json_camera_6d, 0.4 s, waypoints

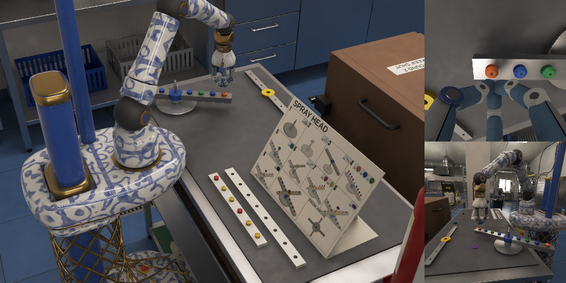R 41 -223 2054, -1 76 65, -81 -39 44, 0, tips 0 -8 147, 5 3 147, -7 3 147. Base. Camera 1206, 0 -79 -61
{"arm": {"position": [0.041, -0.223, 2.054], "rotation": [-0.586, 0.523, -0.620, -0.811, -0.385, 0.441], "gripper": 0.000, "thumb": [0.000, -0.008, 0.147], "index": [0.005, 0.003, 0.147], "middle": [-0.007, 0.003, 0.147]}, "base": [0.000, 0.000, 0.000]}

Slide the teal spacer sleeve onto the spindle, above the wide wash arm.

{"arm": {"position": [0.102, -0.211, 2.027], "rotation": [-0.669, 0.482, -0.566, -0.744, -0.435, 0.508], "gripper": 0.043, "thumb": [0.000, -0.029, 0.146], "index": [0.028, 0.016, 0.147], "middle": [-0.029, 0.017, 0.146]}, "base": [0.000, 0.000, 0.000]}
